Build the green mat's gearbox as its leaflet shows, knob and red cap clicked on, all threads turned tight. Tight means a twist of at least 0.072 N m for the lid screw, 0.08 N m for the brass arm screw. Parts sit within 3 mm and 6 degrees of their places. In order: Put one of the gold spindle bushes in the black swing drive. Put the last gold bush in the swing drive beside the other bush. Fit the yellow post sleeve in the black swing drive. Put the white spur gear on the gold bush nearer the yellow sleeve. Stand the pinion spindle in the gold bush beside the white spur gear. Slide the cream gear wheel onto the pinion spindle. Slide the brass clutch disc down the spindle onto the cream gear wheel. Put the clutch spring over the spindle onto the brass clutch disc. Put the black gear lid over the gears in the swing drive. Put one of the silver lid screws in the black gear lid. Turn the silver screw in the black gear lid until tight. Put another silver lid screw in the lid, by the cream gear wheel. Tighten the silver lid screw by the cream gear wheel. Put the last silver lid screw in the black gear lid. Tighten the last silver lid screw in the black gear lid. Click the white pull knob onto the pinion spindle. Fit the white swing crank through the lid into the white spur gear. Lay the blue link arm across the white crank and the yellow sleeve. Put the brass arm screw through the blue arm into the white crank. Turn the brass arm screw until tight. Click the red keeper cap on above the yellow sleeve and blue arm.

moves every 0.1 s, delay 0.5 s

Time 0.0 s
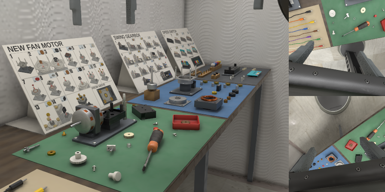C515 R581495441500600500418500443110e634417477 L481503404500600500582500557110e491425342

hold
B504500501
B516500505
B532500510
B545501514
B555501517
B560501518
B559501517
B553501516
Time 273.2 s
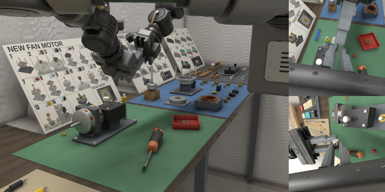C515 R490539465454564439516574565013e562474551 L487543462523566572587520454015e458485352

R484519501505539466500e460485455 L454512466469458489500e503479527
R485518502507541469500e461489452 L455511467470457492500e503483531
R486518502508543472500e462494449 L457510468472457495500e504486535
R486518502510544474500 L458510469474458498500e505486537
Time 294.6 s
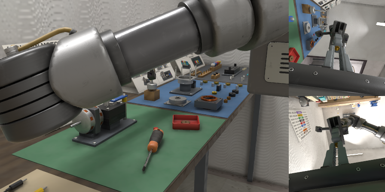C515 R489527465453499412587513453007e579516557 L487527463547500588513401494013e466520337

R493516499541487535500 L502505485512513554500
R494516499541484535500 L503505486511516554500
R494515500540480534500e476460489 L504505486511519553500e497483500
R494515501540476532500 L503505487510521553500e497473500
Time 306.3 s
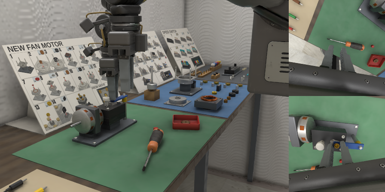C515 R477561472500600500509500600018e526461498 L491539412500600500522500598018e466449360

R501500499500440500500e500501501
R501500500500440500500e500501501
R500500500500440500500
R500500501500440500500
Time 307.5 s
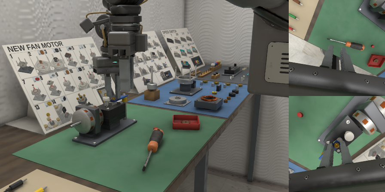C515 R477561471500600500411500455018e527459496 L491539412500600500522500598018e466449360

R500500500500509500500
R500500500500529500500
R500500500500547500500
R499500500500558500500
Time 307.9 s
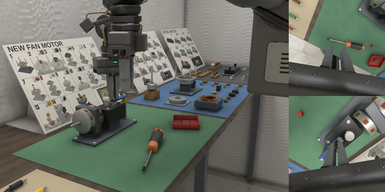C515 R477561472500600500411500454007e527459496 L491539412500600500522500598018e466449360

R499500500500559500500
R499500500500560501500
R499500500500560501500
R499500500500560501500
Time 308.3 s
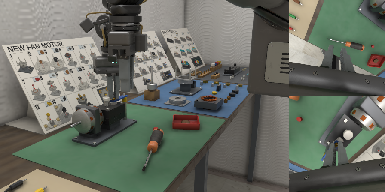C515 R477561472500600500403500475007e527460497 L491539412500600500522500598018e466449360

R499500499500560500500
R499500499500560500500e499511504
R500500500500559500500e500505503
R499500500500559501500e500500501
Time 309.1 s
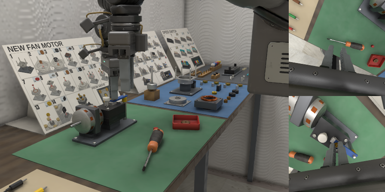C515 R477561472501600500474500596007e525471503 L491539412500600500522500598018e466449360

R500500500500560500500e500502501
R500500501500560500500e500498499
R500500501500561500500e500498499
R500500501500560500500e500499500
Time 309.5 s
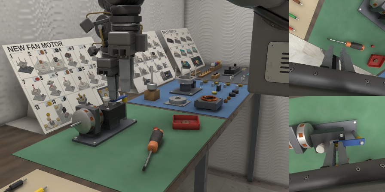C515 R477561472500600500549500587007e526471503 L491539412500600500522500598018e466449360

R500500501500560500500e500499500
R500500501500560500500e499501499
R500500501501560500500e499499497
R500500501501560500500e500498498
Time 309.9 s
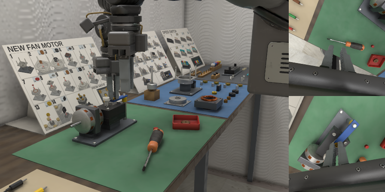C515 R477561471500600500596500527007e526472504 L491539412500600500522500598018e466449360

R501500501500560500500e500500500
R501500501500560500500e500502501
R501500501500561500500e500502501
R500500501500560500500
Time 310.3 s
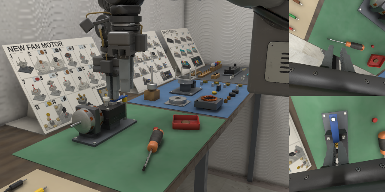C515 R477561471500600500588500452007e526471504 L491539412500600500522500598018e466449360

R500500501500552500500
R500500501500532500500
hold
R500500500
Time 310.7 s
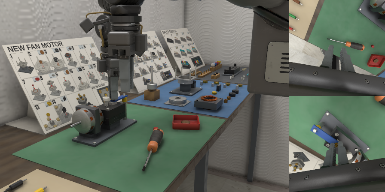C515 R477561471500600500528500404007e526471504 L491539412500600500522500598018e466449360

hold
R500500500500500500511
hold
hold
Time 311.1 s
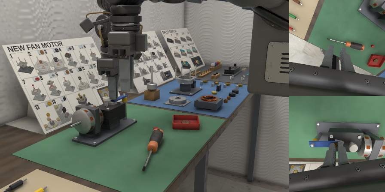C515 R477561472500600500471500404007e525474504 L491539412500600500522500598018e466449360

hold
R500500500500498500500
R500500500500482500500
R500499500500461500500e501489497
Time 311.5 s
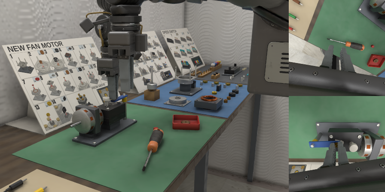C515 R477561472500600500471500404007e525474504 L491539412500600500522500598018e466449360

R501499500500446500500
R501499500500442500500
R500499500500441500500e501485493
R500500500500440500500
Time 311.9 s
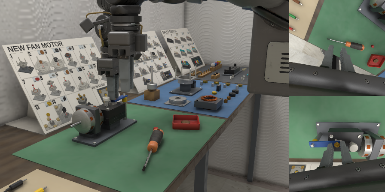C515 R477561472500600500473500404018e525474504 L491539412500600500522500598018e466449360

R500499500500440500500
R501500499500440500500
R500499500500440500500e502483490
R500500500500440500500e501488492
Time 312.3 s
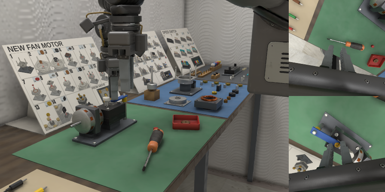C515 R477561472500600500539500408018e526470503 L491539412500600500522500598018e466449360

R500499501500440500500
R500500500500440500500e500499499
R500500500500440500500e501500502
R500500500500440500500e501501503
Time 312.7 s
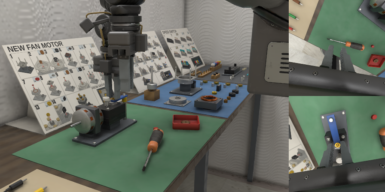C515 R477561472500600500592500462018e526465500 L491539412500600500522500598018e466449360

R500500500500440500500e501499501
R500500500500440500500e500501501
R501500500500440500500
R500500500500440500500e501499501
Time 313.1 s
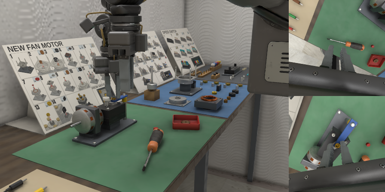C515 R477561472500600500593500538018e526461498 L491539412500600500522500598018e466449360

R500500500500440500500e500502501
R500500500500440500500
R500500501500441500500e500499500
R500499500500440500500e501499502
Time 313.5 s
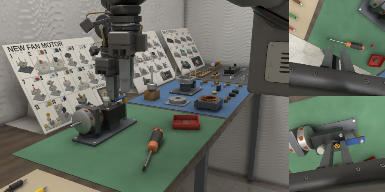C515 R477561472500600500539500592018e526462498 L491539412500600500522500598018e466449360

R501500499500441500500e500501501
R500500500500440500500e500500500
R500500500500440500500e500501501
R500500500500440500500e500502502
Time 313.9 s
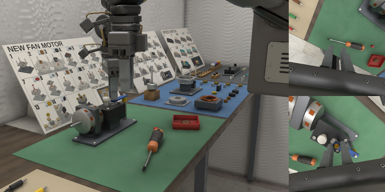C515 R477561472500600500463500593018e526462498 L491539412500600500522500598018e466449360

R500501500500440500500e500501500
R500501500500442500500
R500500500500458500500
R501499500500478500500
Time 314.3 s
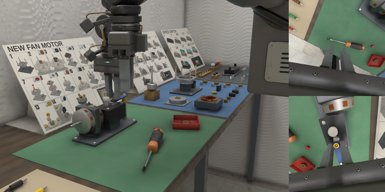C515 R477561472500600500408500540018e526461498 L491539412500600500522500598018e466449360

hold
R500499500500500500482
hold
R500500500
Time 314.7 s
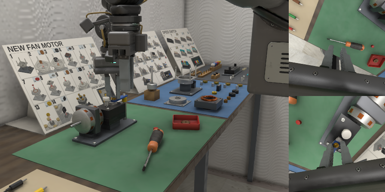C515 R477561472500600500406500466018e526461498 L491539412500600500522500598018e466449360

hold
R500500500500501500500
R500500500500517500500
R500500500500538500500
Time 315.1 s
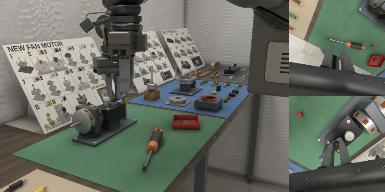C515 R477561472500600500410500456008e527460497 L491539412500600500522500598018e466449360

R500500500500554500500
R499501500500559500500
R499501500500560500500
R499501500500560501500
R499501500500561501500
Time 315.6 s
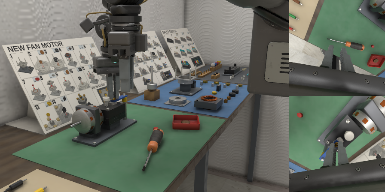C515 R477561472500600500408500462007e527460497 L491539412500600500522500598018e466449360

R499501500500560501500
R499500500500560500500e499511504
R499500500500560500500e499507502
R499500500500559500500e500500500
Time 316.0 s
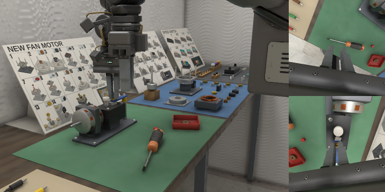C515 R477561472501600500406501533007e526466500 L491539412500600500522500598018e466449360

R499500500500560501500e500500501
R499500500501560501500e500498499
R500500500500560500500
R500500500500560500500e500501500
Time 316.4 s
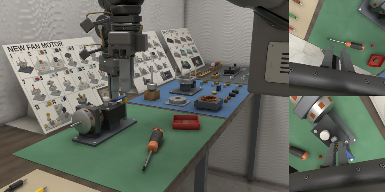C515 R477561472500600500457500590007e526471503 L491539412500600500522500598018e466449360

R500501500500560500500e500500500
R500500501501560500500e500497498
R500500501500559500500e500498499
R500500501500560500500e500500500
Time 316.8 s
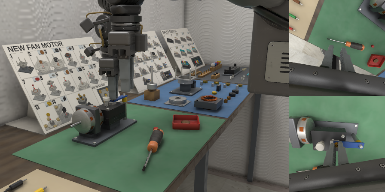C515 R477561472500600500533500594007e525471503 L491539412500600500522500598018e466449360

R500500501500560500500e500498499
R500500500500560500500e500500500
R500500500500561500500e500500500
R500500501500560500500e500500500
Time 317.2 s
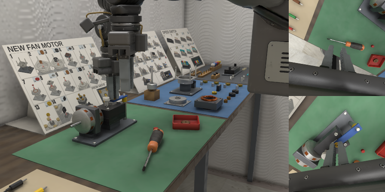C515 R477561471500600500590500544007e525472503 L491539412500600500522500598018e466449360

R500500501500560500500e500500500
R500500501500560500500e500500500
R500500501500560500500
R500500501500561500500e499504500
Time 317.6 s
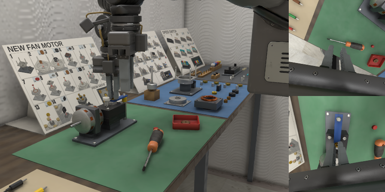C515 R477561472500600500595500468007e525471503 L491539412500600500522500598018e466449360

R500501500500558500500e499502499
R500500500500543500500
R500500500500521500500
R500500500500506500500
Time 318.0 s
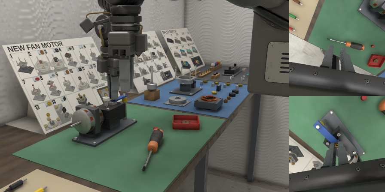C515 R477561472500600500545500411007e526471503 L491539412500600500522500598018e466449360

hold
hold
R500500500500500500511
hold
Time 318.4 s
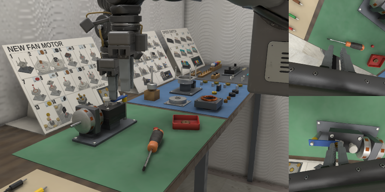C515 R477561472500600500475500403007e525472504 L491539412500600500522500598018e466449360

hold
hold
R500500500500492500500
R500500500500472500500
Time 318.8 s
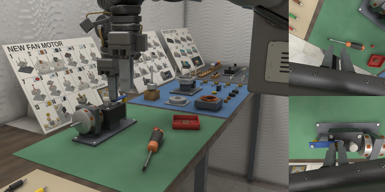C515 R477561472500600500470500405007e525473504 L491539412500600500522500598018e466449360

R500500500500452500500
R501499500500442500500e502484495
R500499500500439500500
R501499500500439500500
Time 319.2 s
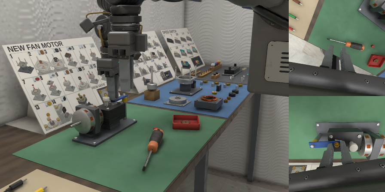C515 R477561472500600500470500405018e525473504 L491539412500600500522500598018e466449360

R500499500500440500500
R500499500500440501500e502483492
R500500500500440500500
R501500500500440500500e501490494
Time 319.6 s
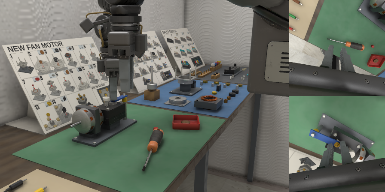C515 R477561472500600500529500404018e525470502 L491539412500600500522500598018e466449360

R501500500500440500500e500499499
R500500501500440500500
R500500501500440500500e500500500
R500499500500440500500e500501501
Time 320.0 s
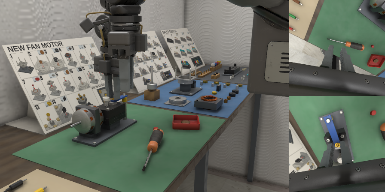C515 R477561472500600500588500453018e526464500 L491539412500600500522500598018e466449360

R500500499500440500500
R500500500500439500500e500500500
R500500500500439500500e501500502
R501500500500440500500e500501502
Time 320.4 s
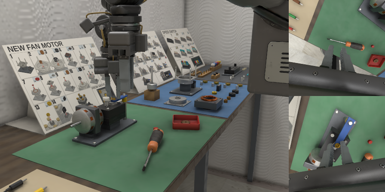C515 R477561472500600500596500529018e526462498 L491539412500600500522500598018e466449360

R500500501500441500500e501498500
R500500500500439500500e500501501
R500500500500439500500e500503502
R500500499500440500500
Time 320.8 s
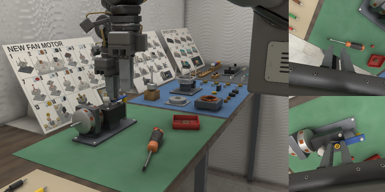C515 R477561472500600500547500588018e526461497 L491539412500600500522500598018e466449360

R500500501500440500500e500499500
R500499500500439500500e500501501
R501500500500440500500
R500500500500440500500e500500500
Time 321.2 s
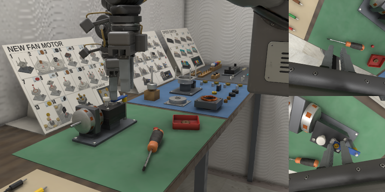C515 R477561472500600500472500596018e526461498 L491539412500600500522500598018e466449360

R500500500500440500500e500501501
R500500500500440500500e499502501
R500501500500447500500
R500500500500468500500
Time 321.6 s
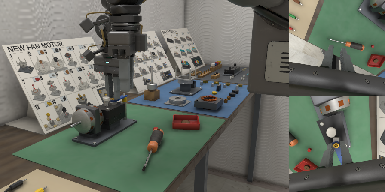C515 R477561472500600500412500548018e526462498 L491539412500600500522500598018e466449360

hold
R501500500500498500500
R500500500500500500482
hold
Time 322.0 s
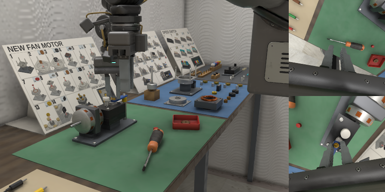C515 R477561472500600500404500472018e526462498 L491539412500600500522500598018e466449360

hold
hold
R500499500500508500500
R500500500500528500500
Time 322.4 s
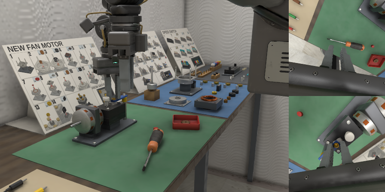C515 R477561472500600500411500454018e526460497 L491539412500600500522500598018e466449360

R500500500500547500500
R500500500500558500500
R499500500500560500500
R499500500500560500500
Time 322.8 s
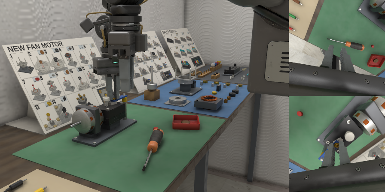C515 R477561472500600500411500455012e526461497 L491539412500600500522500598018e466449360

R500501500500560500500
R500500500500560501500
R500500500500560501500
R500500500500560500500e500506503
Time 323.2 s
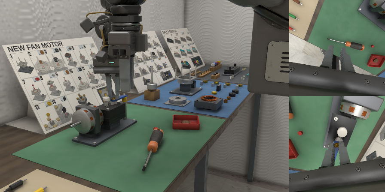C515 R477561472500600500401500512010e526464499 L491539412500600500522500598018e466449360

R500501500500560500500e500503501
R499500501500560500500e500498499
R499500500500560500500e500500500
R499500501500561500500e500500500
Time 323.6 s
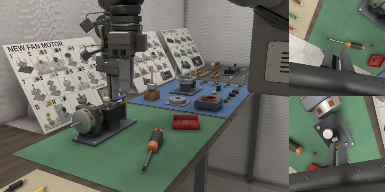C515 R477561472500600500438500579007e526470503 L491539412500600500522500598018e466449360

R500501500500561500500e500499499
R500500500500560500500
R500500500500560500500e500500500
R500501500500560500500e500498499
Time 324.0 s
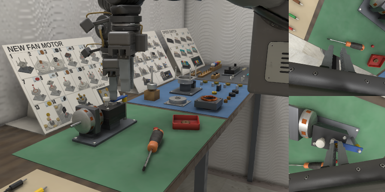C515 R477561472500600500511500599007e526472504 L491539412500600500522500598018e466449360

R500500501501560500500
R500500500500560500500e500498499
R500501500500560500500
R499500501500560500500e500499499
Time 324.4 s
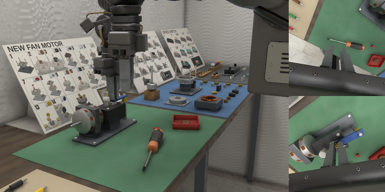C515 R477561471500600500578500562007e526472503 L491539412500600500522500598018e466449360

R500501500500560500500e500501500
R500500501500560500500e500498499
R500500500500560500500e500499500
R500500500500560500500e500500500
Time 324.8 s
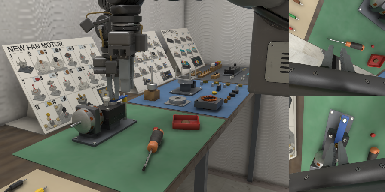C515 R477561472500600500599500489007e525472503 L491539412500600500522500598018e466449360

R500500500500560500500e500501500
R499500500500560500500e500503501
R499500501500552500500
R500500501500533500500
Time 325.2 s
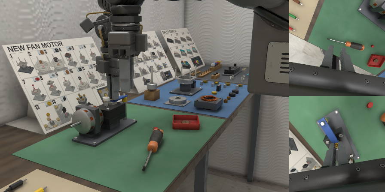C515 R477561472500600500563500422007e525472503 L491539412500600500522500598018e466449360

hold
hold
R500500500
R500500500500500500510
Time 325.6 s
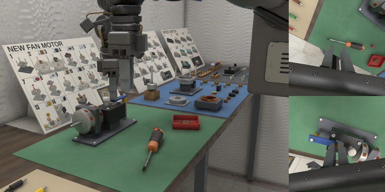C515 R477561472500600500490500400007e525472503 L491539412500600500522500598018e466449360

hold
hold
hold
R500500500500498501500
